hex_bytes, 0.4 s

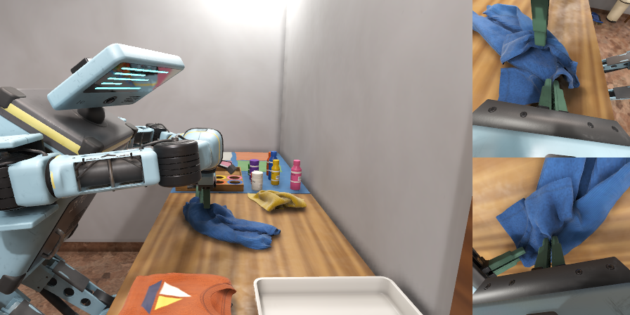R -91 386 1004, 0 99 11, 3 11 -99, 5. L -125 414 1092, 3 64 -76, -100 7 3, 2. Base. Camera 455, 0 22 98, 100 -2 0

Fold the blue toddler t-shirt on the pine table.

80988A7C08288178A8FC7800800800800800800FFF800800800
